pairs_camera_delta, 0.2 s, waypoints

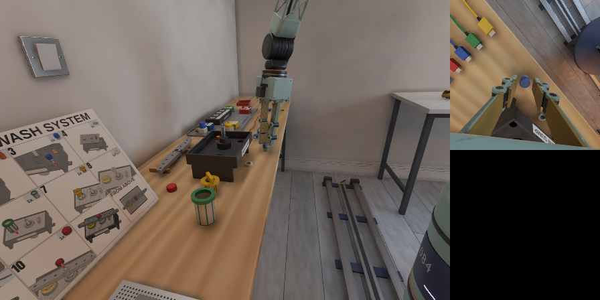R 167 -41 879, -5 94 34, 40 33 -86, 40. Base. Camera 1162, -7 -92 -39

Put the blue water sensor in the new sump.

position x=-2 y=+1 z=-2 rotation rx=+2.5 ry=+2.2 rz=-5.8 | base forward=+0 left=+0 turn_left=+0.0
